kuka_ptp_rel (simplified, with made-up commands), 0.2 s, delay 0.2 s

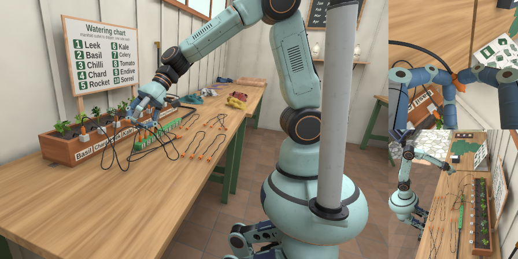R joints -15 6 111 56 40 -79, 441 269 198, 22 65 -73, 52 55 65, 7, tips 0 -10 131, 11 8 133, -10 -1 131. Torso joints 186. Base. Camera 60 762 418, 33 -88 -35, -93 -37 6

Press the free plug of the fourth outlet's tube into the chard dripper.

PTP_REL {A1 2.94, A2 1.28, A3 -0.10, A4 9.11, A5 1.29, A6 6.52}
GRIP(0.0)
